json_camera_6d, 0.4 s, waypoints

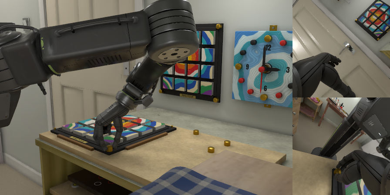R -100 128 845, 0 98 21, -96 6 -29, 13, tips 13 26 104, 20 51 106, 6 51 106, -8 34 53, -18 33 48. L -402 -60 1322, 48 58 66, -47 80 -36, 81, tips 13 10 103, 18 -89 104, 3 -90 105, -11 -90 102, -24 -88 86. Base. Camera 344, -1 -98 -21
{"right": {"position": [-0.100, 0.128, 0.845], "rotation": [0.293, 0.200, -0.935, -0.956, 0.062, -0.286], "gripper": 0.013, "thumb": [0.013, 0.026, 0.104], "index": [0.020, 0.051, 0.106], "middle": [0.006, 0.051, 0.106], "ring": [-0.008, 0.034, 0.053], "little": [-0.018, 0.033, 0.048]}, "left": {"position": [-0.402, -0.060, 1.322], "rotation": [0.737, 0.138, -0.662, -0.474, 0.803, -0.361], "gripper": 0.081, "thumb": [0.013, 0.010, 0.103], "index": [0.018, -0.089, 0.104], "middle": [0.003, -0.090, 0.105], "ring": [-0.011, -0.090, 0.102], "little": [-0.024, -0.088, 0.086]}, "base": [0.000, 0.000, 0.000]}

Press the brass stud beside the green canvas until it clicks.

{"right": {"position": [-0.101, 0.117, 0.843], "rotation": [0.292, 0.201, -0.935, -0.956, 0.062, -0.285], "gripper": 0.000, "thumb": [0.014, 0.028, 0.103], "index": [0.019, 0.049, 0.105], "middle": [0.006, 0.050, 0.105], "ring": [-0.008, 0.034, 0.054], "little": [-0.018, 0.034, 0.048]}, "left": {"position": [-0.402, -0.060, 1.322], "rotation": [0.737, 0.138, -0.662, -0.475, 0.803, -0.361], "gripper": 0.081, "thumb": [0.013, 0.010, 0.103], "index": [0.018, -0.089, 0.104], "middle": [0.003, -0.090, 0.105], "ring": [-0.011, -0.090, 0.102], "little": [-0.024, -0.088, 0.086]}, "base": [0.000, 0.000, 0.000]}
